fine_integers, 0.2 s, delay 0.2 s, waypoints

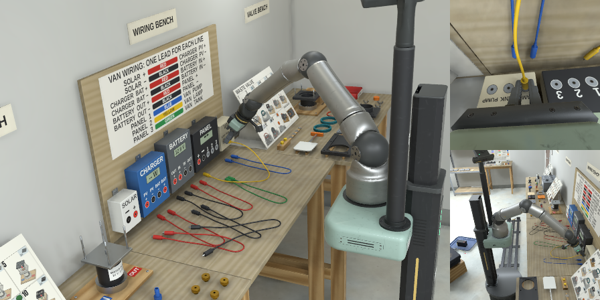R 703 -321 93, 58 0 -82, 1 100 0, 13. Base. Camera -272 1567 951, 43 -81 -39, -90 -44 -8
70316,-32116,9338,159,25246,-18,1310,0,0,0

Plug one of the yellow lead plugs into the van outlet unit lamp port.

70047,-32180,9448,170,25272,-20,3010,-14,31,-1
